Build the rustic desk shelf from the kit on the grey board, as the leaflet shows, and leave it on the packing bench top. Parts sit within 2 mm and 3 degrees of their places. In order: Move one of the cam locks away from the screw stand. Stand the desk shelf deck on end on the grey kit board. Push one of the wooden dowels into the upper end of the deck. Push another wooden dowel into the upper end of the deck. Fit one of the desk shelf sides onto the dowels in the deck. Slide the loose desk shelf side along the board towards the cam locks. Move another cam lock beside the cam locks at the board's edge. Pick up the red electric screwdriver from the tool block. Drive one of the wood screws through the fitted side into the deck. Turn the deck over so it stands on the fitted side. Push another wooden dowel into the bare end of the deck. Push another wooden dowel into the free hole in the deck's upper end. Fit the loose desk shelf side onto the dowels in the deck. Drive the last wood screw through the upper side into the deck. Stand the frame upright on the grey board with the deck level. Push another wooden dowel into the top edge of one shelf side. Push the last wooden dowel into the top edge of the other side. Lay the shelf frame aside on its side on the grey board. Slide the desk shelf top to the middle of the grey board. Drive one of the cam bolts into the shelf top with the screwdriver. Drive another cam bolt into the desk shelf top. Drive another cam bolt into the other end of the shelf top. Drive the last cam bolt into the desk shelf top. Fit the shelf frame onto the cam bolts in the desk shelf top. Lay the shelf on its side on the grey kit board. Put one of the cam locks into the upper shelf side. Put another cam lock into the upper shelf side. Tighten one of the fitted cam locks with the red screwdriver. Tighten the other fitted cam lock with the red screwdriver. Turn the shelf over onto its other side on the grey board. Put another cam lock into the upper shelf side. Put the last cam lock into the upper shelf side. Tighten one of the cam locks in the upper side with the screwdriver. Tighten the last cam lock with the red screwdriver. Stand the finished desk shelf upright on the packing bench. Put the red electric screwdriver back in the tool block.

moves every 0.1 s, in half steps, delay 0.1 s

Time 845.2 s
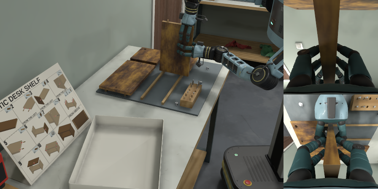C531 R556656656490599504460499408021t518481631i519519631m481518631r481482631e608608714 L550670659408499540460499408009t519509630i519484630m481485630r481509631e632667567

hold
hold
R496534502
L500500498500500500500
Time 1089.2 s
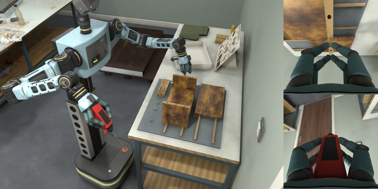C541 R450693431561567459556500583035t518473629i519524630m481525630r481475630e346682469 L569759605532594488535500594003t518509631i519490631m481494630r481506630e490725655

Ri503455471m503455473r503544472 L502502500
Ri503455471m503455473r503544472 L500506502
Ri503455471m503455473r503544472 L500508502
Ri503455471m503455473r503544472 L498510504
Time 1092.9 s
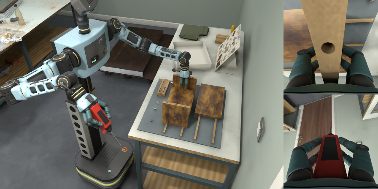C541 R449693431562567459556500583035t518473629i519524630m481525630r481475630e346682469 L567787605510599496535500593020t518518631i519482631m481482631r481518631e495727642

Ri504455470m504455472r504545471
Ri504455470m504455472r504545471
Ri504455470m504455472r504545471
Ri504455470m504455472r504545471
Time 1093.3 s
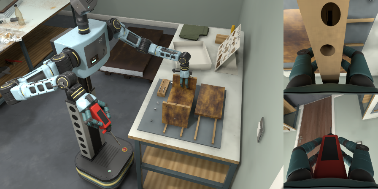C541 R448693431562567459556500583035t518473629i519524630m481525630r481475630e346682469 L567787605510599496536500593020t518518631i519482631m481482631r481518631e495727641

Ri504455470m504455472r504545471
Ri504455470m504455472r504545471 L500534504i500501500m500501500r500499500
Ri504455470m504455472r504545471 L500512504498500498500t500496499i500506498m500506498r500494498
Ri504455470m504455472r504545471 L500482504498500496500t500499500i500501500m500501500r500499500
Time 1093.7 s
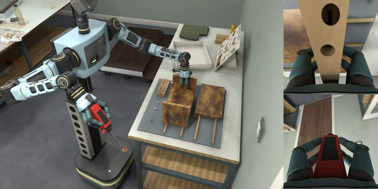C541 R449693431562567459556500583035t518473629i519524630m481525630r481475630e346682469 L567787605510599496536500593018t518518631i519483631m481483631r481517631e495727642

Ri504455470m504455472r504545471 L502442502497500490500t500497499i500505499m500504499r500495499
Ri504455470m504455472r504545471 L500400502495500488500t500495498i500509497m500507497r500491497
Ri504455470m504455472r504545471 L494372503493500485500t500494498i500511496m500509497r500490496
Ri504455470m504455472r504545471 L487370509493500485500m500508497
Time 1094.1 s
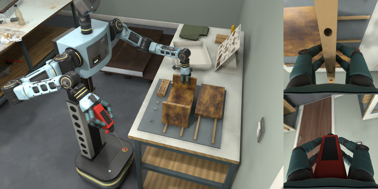C541 R451693431561568459556500583035t518473629i519524630m481525630r481475630e346682469 L568775605515599494535500594012t518514630i519485631m481487630r481515630e494726648

Ri504455470m504455472r504545471 L473392530495496488500t500503502i500498501m500497502r500501501
Ri504455470m504455472r504545471 L457422555497492490500m500496502e466492567
Ri504455470m504455472r504545471 L439462583499488492500i500497501m500495502e441498585
Ri504455470m504455472r504545471 L429490598499486492500t500501500
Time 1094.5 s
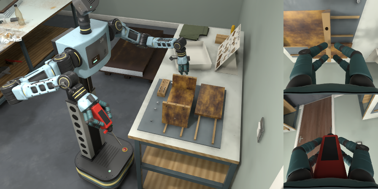C541 R450693431561567459555500583035t518473629i519524630m481525630r481475630e346682469 L562760612523597493532500595016t518516631i519484631m481484631r481515631e489725659

Ri504455470m504456472r504545471 L421504606499484494500r500501500
Ri504455470m504456472r504545471 L419512603499484494500
Ri504455470m504455472r504545471 L417524599498482496500e390504565
Ri504455470m504455472r504545471 L420540592499482494500e382516544
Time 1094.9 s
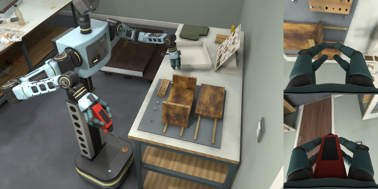C541 R450693431561567459555500583035t518473629i519524630m481525630r481475630e346682469 L549762629528596494523500597017t518516631i519484631m481484631r481516631e472724674

Ri504455470m504455472r504545471 L425564578499480494500e382526524
Ri504455470m504456472r504545471 L435586561501480492500e391526509
Ri504455470m504456472r504545471 L448606542501480494500
Ri504455470m504455472r504545471 L460616525501482494500
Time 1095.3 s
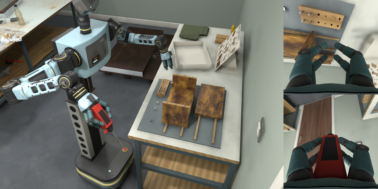C541 R450693431561567459556500583035t518473629i519524630m481525630r481475630e346682469 L538775640532595496512500599017t518516631i519484631m481484631r481516631e453728677

Ri504455470m504455472r504545471 L473616514500488496500
Ri504455470m504455472r504545471 L481608506500492496500
Ri504455470m504456472r504545471 L490590503
Ri504455470m504456472r504545471 L494568501
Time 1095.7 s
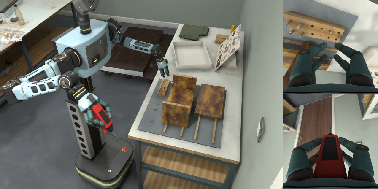C541 R450693431561567459556500583035t518473629i519524630m481525630r481475630e346682469 L535793641534594498506500600017t518516631i519484631m481484631r481516631e447732674

Ri504455470m504455472r504545471 L498540502500500500500
Ri504455470m504455472r504545471
Ri504455470m504456472r504545471
Ri504455470m504456472r504545471
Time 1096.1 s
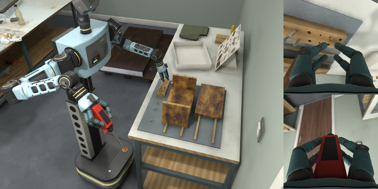C541 R450693431561567459556500583035t518473629i519524630m481525630r481475630e346682469 L535799641534594498506500600017t518516631i519484631m481484631r481516631e447733673

Ri504455470m504455473r504545471
Ri504455470m504455473r504545471
Ri504455470m504455472r504545471
Ri504455470m504455472r504545471
Ri504455470m504456472r504545471
Ri504455470m504456473r504545471 L498502502
Ri504455470m504456473r504545471 L498512502
Ri504455470m504455473r504545471 L498522504
Ri504455470m504455472r504545471 L500530504
Ri504455470m504455472r504545471 L500528504
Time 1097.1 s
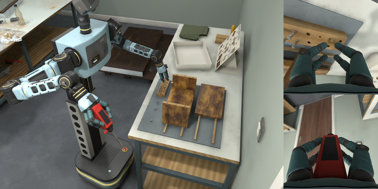C541 R450693431561567459556500583035t518473629i519524630m481525630r481475630e346682469 L535801642534594498505500600017t518516631i519484631m481484631r481516631e447734672

Ri504455470m504456473r504545471 L498520502
Ri504455470m505456473r504545471 L498510502
Ri504455470m505455473r504545471
Ri504455470m505455473r504545471
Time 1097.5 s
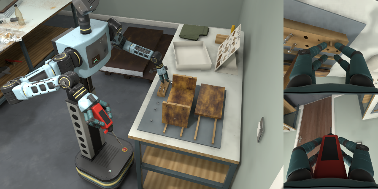C541 R450693431561567459556500583035t518473629i519524630m481525630r481475630e346682469 L535804642534594498506500600017t518516631i519484631m481484631r481516631e447734671

Ri504455470m505455473r504545471
Ri504455470m505455473r504545471 Lt500495500i500505500m500505500r500495500
Ri504455470m505456473r504545471
Ri504455470m505456473r504545471 Lt500495500i500505500m500505500r500495500
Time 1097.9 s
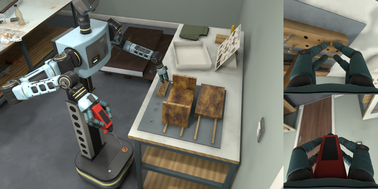C541 R450693431561567459556500583035t518473629i519524630m481525630r481475630e346682469 L535804642534594498506500600010t518513631i519486631m481487631r481513631e447734671

Ri504455470m505455473r504545471 Lt500495500i500506500m500505500r500495500
Ri504455470m505455473r504545471 Lt500495500i500506500m500505500r500495500
Ri504455470m505455473r504545471 Lt501500500i500501500m500505500r500495500
Ri504455470m505456473r504545471 Lt500498500i500503499m500501500r500499500
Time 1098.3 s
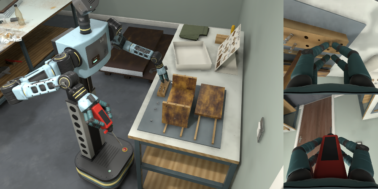C541 R450693431561567459556500583035t518473629i519524630m481525630r481475630e346682469 L535804642534594498506500600005t519510632i519489632m481492631r481507631e447734671

Ri504455470m505456473r504545471 Lt500495498i500508497m500505498r500495498
Ri504455470m505455473r504545471 Lt500491496i500513494m500509495r500491495
Ri504455470m505455473r505545471 Li500514494m500510495r500490495
Ri504455470m505455473r505545471 Lt500492496i500514494m500510495r500490495
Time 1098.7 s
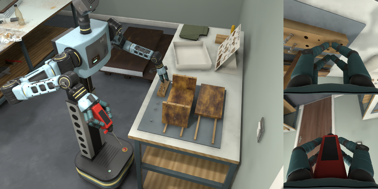C541 R450693431561567459556500583035t518473629i519524630m481525630r481475630e346682469 L535804642534594498506500600003t519508631i519489631m481494630r481506630e447734671

Ri504455470m505456473r505545471
Ri504455470m505456473r505545471 Lt500492497
Ri504455470m505455473r505545471
Ri504455470m505455473r505545471
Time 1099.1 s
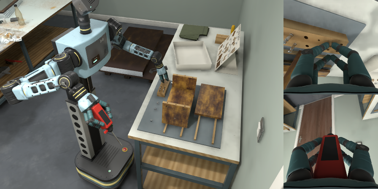C541 R450693431561567459556500583035t518473629i519524630m481525630r481475630e346682469 L535804642534594498505500600003t519508631i519490631m481494630r481506630e447734671

Ri504455470m505456473r505545471
Ri504455470m505456473r505545471 L500498502
Ri504455470m505455473r505545471 L500488502
Ri505455470m505455473r505545471 L500472502t500493497i500512495m500508496r500492496
Ri505455470m505456473r505545471 L498446502t500496498i500509497m500504498r500496498e495490512
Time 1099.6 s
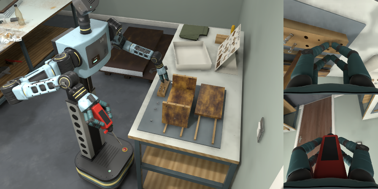C541 R450693431561567459556500583035t518473629i519524630m481525630r481475630e346682469 L535803642534594498505500600003t519508631i519490631m481494630r481506630e447734672

Ri505455470m505456473r505545471 L498420502t500496499i500507498m500503499r500497499e495484516
Ri505455470m505456473r505545471 L498392502500504500500i501508497m500504498r500496498e498478524
Ri505455470m505455473r505545471 L500374502500506500500t500495498i501510496m500506498r500495498
Ri505455470m505455473r505545471 L500364502500512500500t500494497i501511495m500507497r500493497
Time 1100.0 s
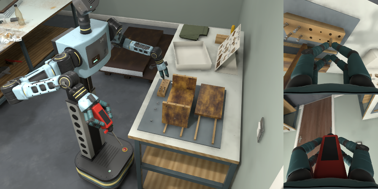C541 R450693431561567459556500583035t518473629i519524630m481525630r481475630e346682469 L535789642534594498506500600004t519509631i519489632m481493630r481506630e447730676

Ri505455470m505456473r505545471 L500362498500516500500t500493497i501512495m500508497r500492497
Ri505455470m505456473r505545471 L502366482500518500500t500492497i501513495m500509496r500491496
Ri505455470m505456473r505545471 L503378460500518500500i501514494m500510495r500490495
Ri505455470m505455473r505545471 L506400426500518500500i501514494
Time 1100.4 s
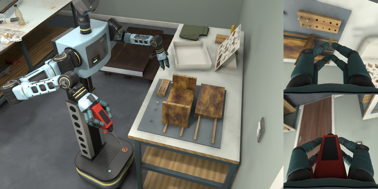C541 R450693431561567459556500583035t518473629i519524630m481525630r481475630e346682469 L535766640534594495515500599003t519509631i519490632m481494630r481506630e451725680

Ri505455470m505455473r505545471 L511428399500514502500i501514494
Ri505455470m505456473r505545471 L512458379500512502500i501514494
Ri505455470m505456473r505545471 L513480369498508502500e607490467
Ri505455470m505456473r505545471 L511494366498506500500e601504446
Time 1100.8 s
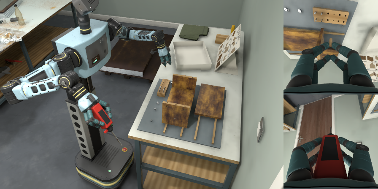C541 R450693431561567459556500583035t518473629i519524630m481525630r481475630e346682469 L537755623533594493523499597003t519509631i519490632m481494630r481506630e468722678

Ri505455470m505455473r505545471 L512498364498506500500e593522426
Ri505455470m505455473r505545471 L512498364498506500500e582532407
Ri505455470m505456473r505545471 L512498363498506500500e573538392
Ri505455470m505456473r505545471 L512498361498508500500e564536381
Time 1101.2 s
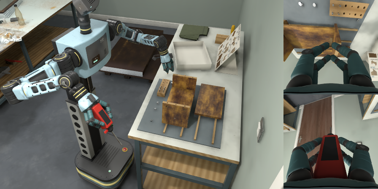C541 R450693431561567459556500583035t518473629i519524630m481525630r481475630e346682469 L539754600532594492526499597003t519509631i519490632m481494630r481506630e483726663

Ri505455470m505456473r505545471 L512498359498508498500
Ri505455470m505456473r505545471 L512498359
Rt499530487i505455470m505456473r505545471 L512498361498506498500
Ri505455470m505456473r505545471 L512498361498506500500
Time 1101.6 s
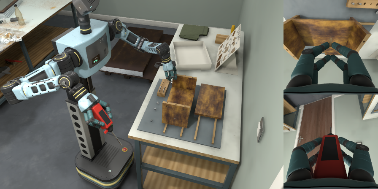C541 R450693431561567459556500583035t518473629i519524630m481525630r481475630e346682469 L541754576532594491529499596003t519509631i519490632m481494630r481506630e492730643

Ri505455470m505455473r505545471 L512498361498508500500
Ri505455470m505455472r505545471 L512498361i501513494
Ri505455470m505455472r505545471 L512498363496506498500i501513494
Ri505455470m505455472r505545471 L511498370496506498500i501513494
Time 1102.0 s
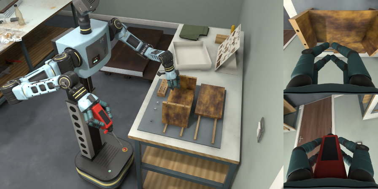C541 R450693431561567459556500583035t517473629i519524629m481525630r481475630e346682469 L543754553531594490532499595003t519509631i519490632m481494630r481506630e496728621

Ri505455470m505455472r505545471 L508504386498506498500i501513494
Ri505455470m505455472r505545471 L505518420i501513494
Ri505455470m505455472r505545471 L502532454498504498500i501513494
Ri505455470m505455472r505545471 L500528482i501513494
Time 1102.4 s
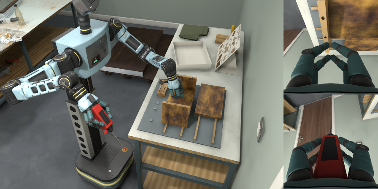C541 R450693430561567459556500583035t517473629i519524629m481525630r481475630e346682469 L545756534531594489534499594003t519509631i519490632m481494630r481506630e497724608

Ri505455470m505455472r505545471 Li501513494
Ri505455470m505455472r505545471 Li502512495m500508496r500492496
Ri505455470m505455472r505545471 Lt500495498i502508497m500504498r500496498
Ri504455470m505455472r505545471 Lt500496498i502507497m500503498r500497498
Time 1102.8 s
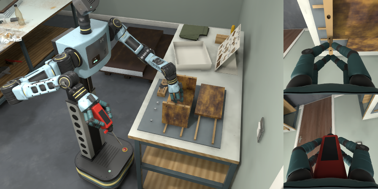C541 R450693431561567459556500583035t517473629i519524629m481525630r481475630e346682469 L545759533532594488535500594003t519509631i519490632m481494630r481506630e496725608

Ri504455470m505455472r505545471 Li502507497
Ri504455470m505455472r505545471 Li502507497
Ri504455470m505455472r504545471 Li502507497m500504499r500496499
Rt501530487i504455470m505455472r504545471 Li502508497
Ri504455470m505455472r504545471 Li502508497
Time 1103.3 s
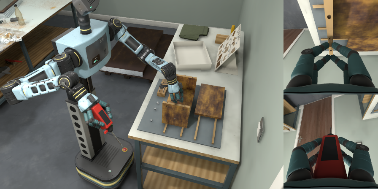C541 R450693431561567459556500583035t517473629i519524629m481525630r481475630e346682469 L545759533532594488535500594004t519509631i519489632m481493630r481506630e496725608

Ri504455470m505455473r504545471 L500498500i502508497
Ri504455470m505456473r504545471 Li502508497
Ri504455470m505456473r504545471 L500500500i502508497
Ri504455470m505456473r504545471 L500502502i502508497
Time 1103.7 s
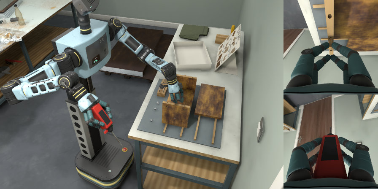C541 R450693431561567459556500583035t518473629i519524630m481525630r481475630e346682469 L545759532532594488535500593004t519509631i519489632m481493631r481506631e496725607

Ri504455470m505455473r504545471 L500506502i502508497
Ri504455470m505455473r504545471 L500508504i502508497
Ri504455470m505456473r504545471 Li502508497
Ri504455470m505456473r504545471 Li502508497
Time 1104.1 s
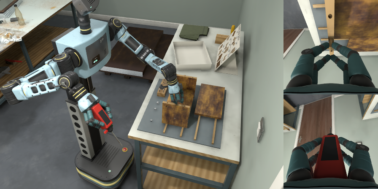C541 R450693431561567459556500583035t518473629i519524630m481525630r481475630e346682469 L545760532532594488535500593003t519510631i519490632m481493631r481506631e496725607

Ri504455470m505456473r504545471 Lt499494498i502507497
Ri504455470m505455473r504545471 Lt499495498i502507497
Ri504455470m505456473r504545471 Li502507497
Ri504455470m505456473r504545471 Li502506497
Ri504455470m505456473r504545471 Lt500498499i501502499m500502499r500498499
Ri504455470m505456473r504545471 Lt500501500i500499500m500499500r500501500
Ri504455470m505456473r504545471 Lt500503500i500497500m500497500r500503500
Ri504455470m505456473r504545471 Lt500505500i500495500m500495500r500505500
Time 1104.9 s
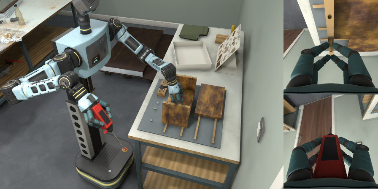C541 R450693431561567459556500583035t518473629i519524630m481525630r481475630e346682469 L545760532532594488535500593007t518511631i519488631m481492631r481508631e496725607

Ri504455470m505456473r504545471 L498500502t500509500i500492500m500490500r500510500
Ri504455470m505456473r504545471 Lt501506500i500494500
Ri504455470m505456473r504545471 Li500497500
Ri504455470m505456473r504545471 Lr500503500
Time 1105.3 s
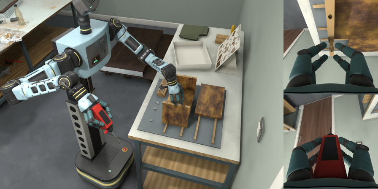C541 R450693431561567459556500583035t518473629i519524630m481525630r481475630e346682469 L545761532532594488535500594021t519519631i519482631m481483631r481517631e496725607

Ri504455470m505456473r504545471
Ri504455470m505456473r504545471 L500500504500500502500
Ri504455470m505456473r504545471 L500514504503500508500
Ri504455470m505456473r504545471 L500534504506500519500
Ri504455470m505456473r504545471 L498560504510500525500
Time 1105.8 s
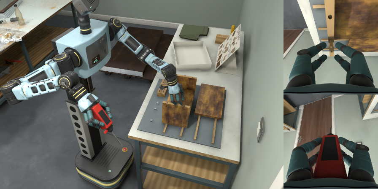C541 R450693431561567459556500583035t518473629i519524630m481525630r481475630e346682469 L545762532530595489536500593021t519519631i519482631m481482631r481518631e496724606

Ri504455470m505456473r504545471 L496580504510500529500
Ri504455470m505456473r504545471 L494590505510500527500
Ri504455470m505456473r504545471 L489588507508500523500
Ri504455470m505456473r504545471 L492568505
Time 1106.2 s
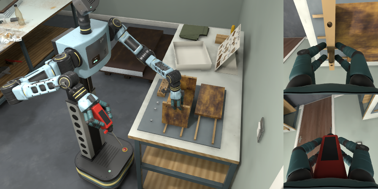C541 R450693431561567459556500583035t518473629i519524630m481525630r481475630e346682469 L544776532514599495536500593021t519519631i519482631m481482631r481518631e494722599

Ri504455470m505456473r504545471 L494548505
Ri504455470m505456473r504545471 L497534506
Ri504455470m505456473r504545471 L497530506
Ri504455470m505456473r504545471 L498534504
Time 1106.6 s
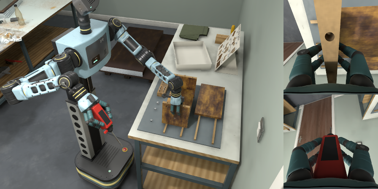C541 R450693431561567459556500583035t518473629i519524630m481525630r481475630e346682469 L544784533510599496535500593021t519519631i519482631m481482631r481518631e493721597

Ri504455470m505456473r504545471 L498538502
Ri504455470m505456473r504545471 L500542502
Ri504455470m505456473r504545471 L500542502r500499500
Ri504455470m505456473r504545471 L500542504
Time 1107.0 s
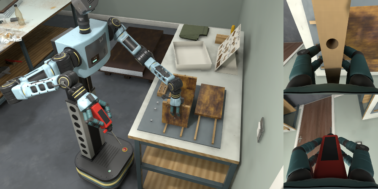C541 R449693431562567459555500583035t518473629i519524630m481525630r481475630e346682469 L543786533510599496536500593021t519519631i519482631m481482631r481520631e493721595

Ri504455470m505456473r504545471 L502544504r500498500
Ri504455470m505456473r504545471 L502542504
Ri504455470m505456473r504545471 Lt499499500r500496500
Ri504455470m505456473r504545471 Lr500496499
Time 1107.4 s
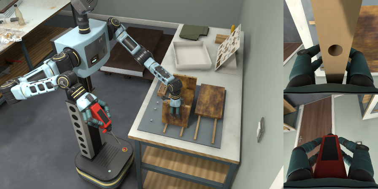C541 R448693431562567459556500583035t518473629i519524630m481525630r481475630e346682469 L543787533510599496536500593022t519519631i519482631m481482631r481521632e493720594

Ri504455470m505456473r504545471 Lr500495499
Ri504455470m505456473r504545471 Lt500497499
Ri504455470m505456473r504545471 Lr500491498
Ri504455470m505456473r504545471 L505508510t500494498r500490497
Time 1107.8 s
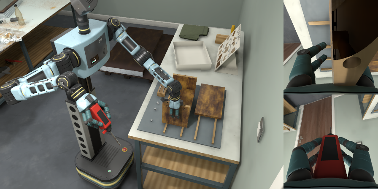C541 R449693430562567459556500583035t518473629i519524630m481525630r481475630e346682469 L543789532512599500535496594024t518522632i519482631m481482631r481524632e492720593

Ri504455470m505456473r504545471 L505490510r500489497
Ri504455470m505456473r504545471 L505474508t500494499r500489497
Ri504455470m505456473r504545471 L504462504t501493499r500488497
Ri504455470m505456473r504545471 L500462504r500488496
